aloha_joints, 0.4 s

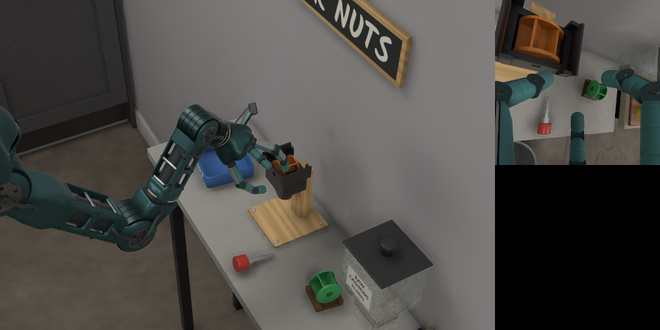R joints 6 36 110 15 -104 99, 629 -98 231, 50 -49 -71, -45 -85 27, 63, tips 0 -40 153, 35 20 153, -35 20 152. Torso joints 712. Base. Camera -126 -974 1343, 45 57 -69, 78 -62 0
[0.112, 0.627, 1.928, 0.254, -1.808, 1.736, 0.43, 0.000, -0.040, 0.153, 0.035, 0.020, 0.153, -0.035, 0.020, 0.152, 0.712, 0.000, 0.000, 0.000]

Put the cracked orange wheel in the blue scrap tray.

[0.030, 0.811, 1.682, 0.053, -1.762, 2.000, 0.43, 0.000, -0.040, 0.153, 0.035, 0.021, 0.153, -0.035, 0.020, 0.152, 0.712, 0.000, 0.000, 0.000]
